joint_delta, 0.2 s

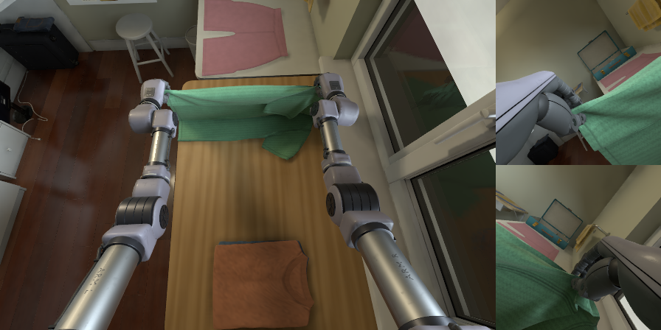R joints 44 3 38 14 -13 -12, 793 -294 241, 53 1 -84, 84 1 53, 0, tips 16 45 122, 22 60 126, 5 58 126, -11 52 122, -29 52 109. L joints 42 1 42 2 -14 -2, 785 289 242, 53 1 -85, -85 -1 -53, 0, tips 16 -44 122, 22 -60 126, 5 -58 125, -11 -54 122, -29 -54 109. Torso joints 674. Base. Camera 216 -2 921, 36 -1 -93, -4 -100 0

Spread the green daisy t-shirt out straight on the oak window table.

R468500535479488517500t503527485i498478490m500489494r500499500l500500500 L468500535496487504500t503474486i498520492m500510496r500501499l500499500 B500500500
